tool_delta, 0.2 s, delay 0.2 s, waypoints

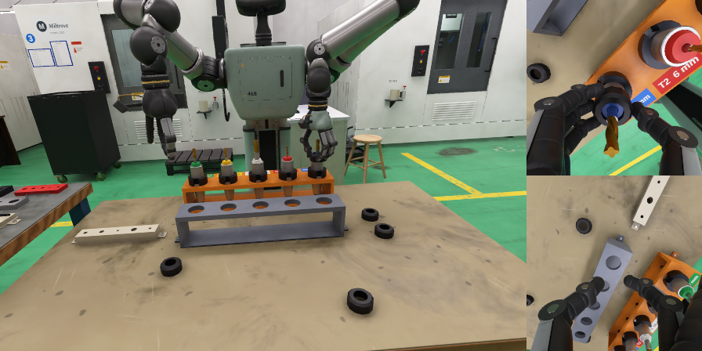R -241 182 664, 1 100 0, -51 1 86, 23, tips 0 -21 145, 23 103 129, 0 20 147, -23 103 129. L 163 281 890, 0 100 0, -69 0 72, 43, tips 0 29 145, 23 -21 145, 0 -31 146, -23 -22 145. Base. Camera 450, -2 36 93, 100 5 0

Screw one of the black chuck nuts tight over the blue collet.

R500500500501500500501t500500500i500500500m500500500r500499501 L499501502500500571486t500478494i500506498m500521495r500509497 B500500500
